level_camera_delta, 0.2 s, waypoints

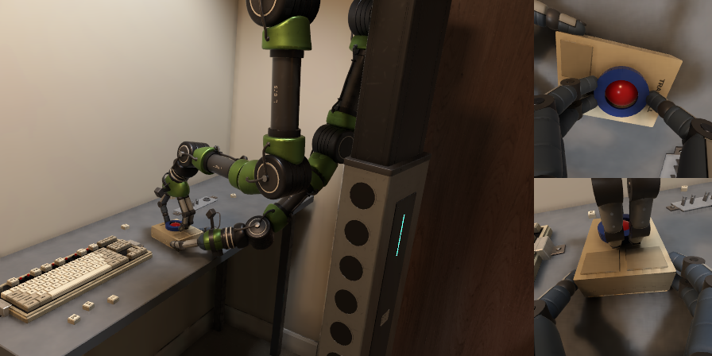R -181 593 1223, -71 34 62, 66 0 75, 89, tips 0 -52 145, 12 54 147, -12 54 147. L -231 563 1270, 1 100 -2, -83 2 56, 51, tips 0 34 144, 12 -34 147, -12 -34 146. Base. Camera 1417, 3 30 95, 100 -8 0

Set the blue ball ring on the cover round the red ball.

R500500500500500500485t500533495i500472498m500472498 L500501500500500500499t500501500i500499500m500499500 B500500500
